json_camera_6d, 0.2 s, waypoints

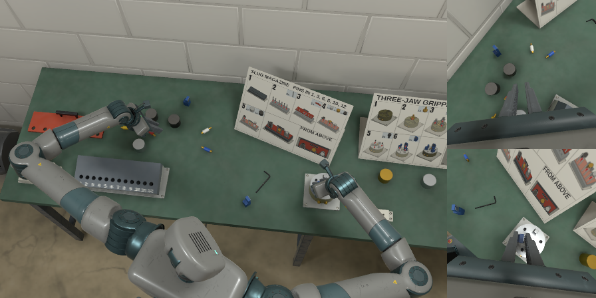R 355 129 1821, -11 4 99, 92 -37 12, 20. L -264 -85 1953, 40 17 90, 53 76 -38, 19. Base. Camera 1846, -5 -42 -91
{"right": {"position": [0.355, 0.129, 1.821], "rotation": [-0.376, -0.926, -0.007, 0.919, -0.375, 0.119], "gripper": 0.020}, "left": {"position": [-0.264, -0.085, 1.953], "rotation": [0.745, -0.631, -0.217, 0.532, 0.758, -0.378], "gripper": 0.019}, "base": [0.000, 0.000, 0.000]}

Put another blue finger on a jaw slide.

{"right": {"position": [0.356, 0.129, 1.813], "rotation": [-0.376, -0.927, -0.008, 0.920, -0.374, 0.119], "gripper": 0.027}, "left": {"position": [-0.264, -0.085, 1.953], "rotation": [0.745, -0.631, -0.217, 0.532, 0.758, -0.377], "gripper": 0.019}, "base": [0.000, 0.000, 0.000]}
